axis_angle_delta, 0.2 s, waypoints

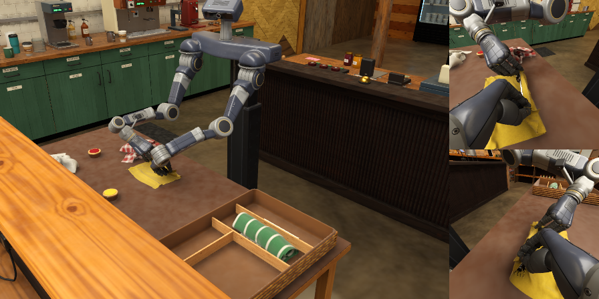R 462 -78 50, -53 4 -85, 4 100 2, 0, tips 15 50 121, 23 54 126, 4 53 125, -13 47 122, -28 50 109. L 487 64 35, -53 -1 -85, 3 100 -3, 0, tips 16 -41 124, 21 -52 126, 4 -47 125, -12 -46 122, -28 -49 109. Base. Camera 1514 1401 964, -65 -62 -44, -69 72 0

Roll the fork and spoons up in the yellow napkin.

right position: 0.3 0.0 -0.1; rotation: 0.03 1.00 0.01 5.4; thumb: 0.4 1.9 -1.0; index: -0.3 -1.8 -0.8; middle: 0.0 -0.7 -0.4; ring: 0.0 0.0 0.0; little: 0.0 0.0 0.0
left position: 0.4 0.0 -0.1; rotation: 0.11 0.99 -0.08 3.9; thumb: 0.5 -3.9 -2.4; index: -0.3 2.5 -1.3; middle: 0.1 1.1 -0.6; little: 0.0 0.0 0.0
base: 0.0 0.0 0.0
